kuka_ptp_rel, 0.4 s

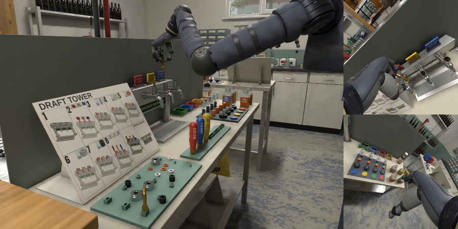R joints 110 94 -88 129 -99 77 -144, 420 -379 1226, 0 0 -100, 100 0 0, 96, tips 15 -12 123, 21 106 124, 4 106 125, -13 107 122, -28 104 102. L joints 53 39 -28 95 30 -100 42, 625 334 1153, -1 0 -100, -92 -39 1, 0, tips 19 -35 106, 19 -54 108, 7 -44 65, -10 -42 57, -22 -41 52. Torso joints 823. Base. Camera -282 1059 1233, 73 -63 -26, -65 -76 0

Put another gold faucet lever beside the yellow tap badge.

R: PTP_REL {A1 0.05, A2 0.02, A3 0.06, A4 0.15, A5 0.01, A6 0.10, A7 0.12}
L: PTP_REL {A1 -0.51, A2 -5.67, A3 -3.83, A4 -6.38, A5 -4.98, A6 5.30, A7 1.88}
